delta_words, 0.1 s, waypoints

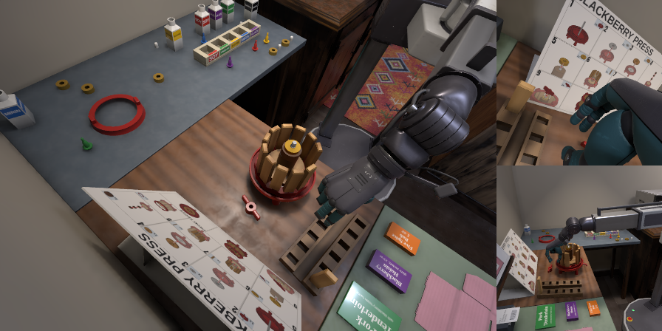R 226 456 177, 1 100 -1, -87 0 -50, 28, tips 15 26 122, 23 69 123, 6 69 123, -9 31 78, -18 32 70. Base. Camera 641, 9 85 53, 99 -10 0

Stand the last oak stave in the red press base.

R left 1 down 12 near 51 ccw 6 open 1t500500500i500501500m500500500r500500500l500501501 B500500500
